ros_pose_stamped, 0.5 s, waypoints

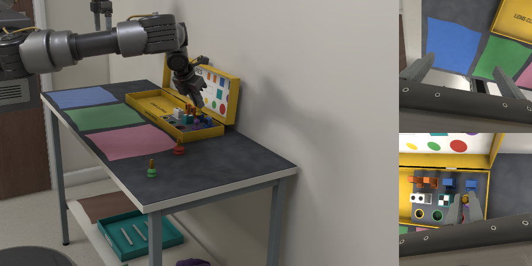R 654 -242 916, 49 12 -86, 23 -97 0, 13. L 541 330 1093, 0 0 -100, 0 -100 0, 110. Base. Camera -215 -1605 1436, 50 78 -36, 85 -53 2
right_pose: {position: {x: 0.6544, y: -0.2423, z: 0.9161}, orientation: {x: -0.959, y: -0.113, z: -0.259, w: 0.033}}
right_gripper: {position: 0.0129}
left_pose: {position: {x: 0.5409, y: 0.3296, z: 1.0927}, orientation: {x: 1.000, y: 0.000, z: 0.000, w: 0.000}}
left_gripper: {position: 0.1100}
base: {forward: 0.0000, left: 0.0000, turn_left: 0.000}

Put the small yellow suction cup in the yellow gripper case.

right_pose: {position: {x: 0.6020, y: -0.0980, z: 0.9026}, orientation: {x: -0.955, y: -0.142, z: -0.256, w: 0.040}}
right_gripper: {position: 0.0091}
left_pose: {position: {x: 0.5408, y: 0.3296, z: 1.0927}, orientation: {x: 1.000, y: 0.000, z: 0.000, w: 0.000}}
